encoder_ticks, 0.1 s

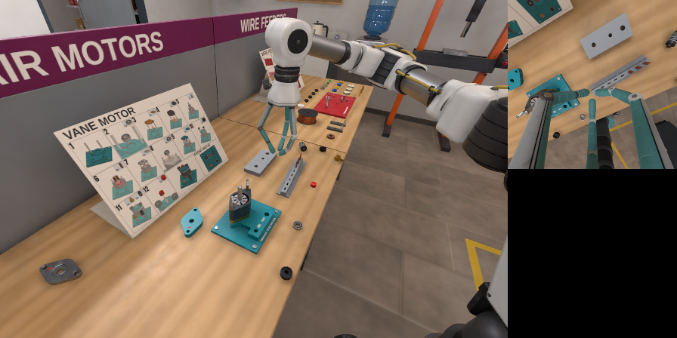R joints 94 85 -76 106 -85 103 15, 415 -425 1000, 0 2 -100, -99 -12 0, 13, tips 0 -13 200, 11 7 199, -11 6 199. Torso joints 311. Base. Camera 463 168 1377, 3 -79 -61, -100 -6 4
3121,3015,1181,3256,1077,3224,2215,13,0,-13,200,11,7,199,-11,6,199,311,0,0,2048

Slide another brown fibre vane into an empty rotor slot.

3089,3129,1181,3282,1065,3195,1685,14,0,-14,200,12,6,199,-11,6,199,311,0,0,2048
